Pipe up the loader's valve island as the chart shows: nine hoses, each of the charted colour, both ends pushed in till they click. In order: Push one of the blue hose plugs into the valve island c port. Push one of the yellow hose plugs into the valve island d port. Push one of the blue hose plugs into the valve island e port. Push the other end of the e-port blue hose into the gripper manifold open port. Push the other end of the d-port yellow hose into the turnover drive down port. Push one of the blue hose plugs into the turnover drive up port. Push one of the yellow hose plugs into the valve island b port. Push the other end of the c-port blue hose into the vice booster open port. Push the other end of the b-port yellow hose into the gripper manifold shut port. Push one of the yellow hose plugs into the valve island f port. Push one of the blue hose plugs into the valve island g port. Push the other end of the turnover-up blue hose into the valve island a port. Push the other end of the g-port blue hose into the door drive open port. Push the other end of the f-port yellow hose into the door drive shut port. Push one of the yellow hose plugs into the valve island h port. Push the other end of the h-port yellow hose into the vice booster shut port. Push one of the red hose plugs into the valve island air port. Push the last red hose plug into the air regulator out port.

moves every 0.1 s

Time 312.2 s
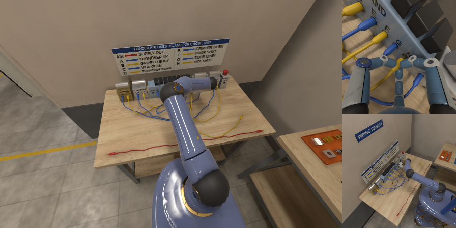C552 R535661435467570563584492554010t500486632i509505631m488507632e501588343 E488552

R499502500516505508500t499515489i496497498m517484480e497502499
R500501500519507510500t500514492i487492489m517490487
R500500501519508510500t500512493i489494491m516491489
R500500501519508509500t500513492i490494491m517490487e496510502
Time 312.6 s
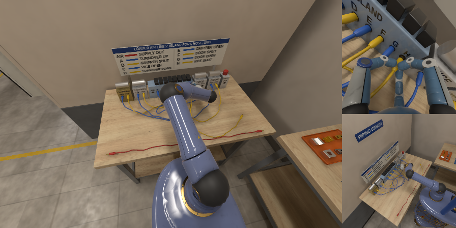C552 R535660436466545583590492542007t500486633i505503627m488508634e501589343 E488552

R500501501518508506500t500515489i490494492m520488483
R500500503508504503500t500517488i488493491m522486480
R499499506497499500500t500518487i487493490m523486479
R499499508496498499500m523485478
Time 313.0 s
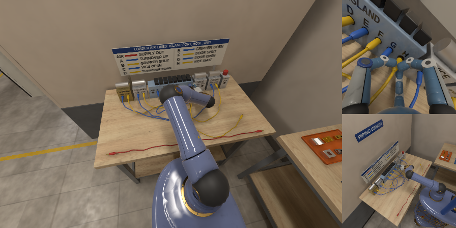C552 R535660436467538586592492539006t500486633i504503627m487508634e500591344 E488552

R498500510m524485478
R498500511
R497500512
R497501512
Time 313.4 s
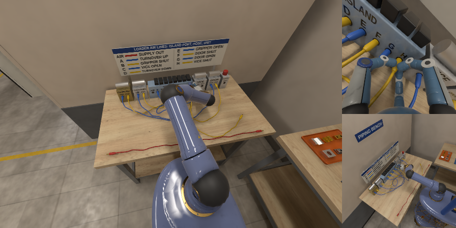C552 R535660438466538586592492539006t500486634i503502627m487508634e501591345 E488552

R497501509
R498501503
R499501498
R499501497
